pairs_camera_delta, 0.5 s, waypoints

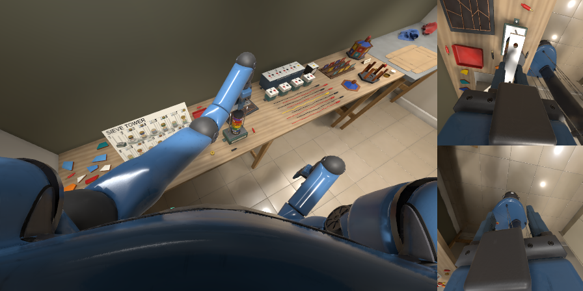R 429 184 745, 0 49 87, 73 60 -33, 69. L 105 -210 758, 0 48 88, 46 78 -43, 23. Base. Camera 840, 0 -48 -87

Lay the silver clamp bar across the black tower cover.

R: position x=+0 y=+0 z=+0 | L: position x=+4 y=+8 z=-2 rotation rx=+0.0 ry=-0.3 rz=-0.4 grip=-23 | base forward=+0 left=+0 turn_left=+0.0
